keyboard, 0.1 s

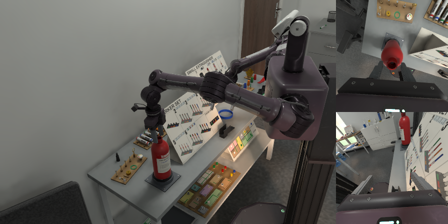R 239 906 1414, -35 45 -82, -85 21 48, 108. L -98 820 1073, 7 100 -3, 41 0 91, 50. Base. Camera 1084, -4 54 84, 100 7 0

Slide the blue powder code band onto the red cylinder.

R> r10 w6 k3 e4 l8 L> d8 r7 s8 e1
